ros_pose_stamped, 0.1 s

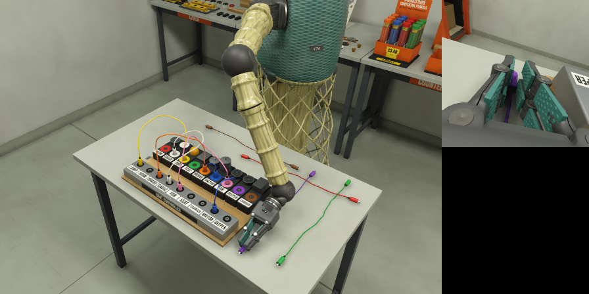R 948 -416 30, 67 -67 -31, -71 -71 0, 14. Base. Camera 1741 -566 1034, -80 7 -60, 9 100 -1
pose: {position: {x: 0.9476, y: -0.4164, z: 0.0298}, orientation: {x: 0.748, y: -0.309, z: 0.543, w: 0.224}}
gripper: {position: 0.0144}
base: {forward: 0.0000, left: 0.0000, turn_left: 0.000}

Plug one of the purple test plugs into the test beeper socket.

pose: {position: {x: 0.9475, y: -0.4159, z: 0.0332}, orientation: {x: 0.748, y: -0.309, z: 0.543, w: 0.224}}
gripper: {position: 0.0002}
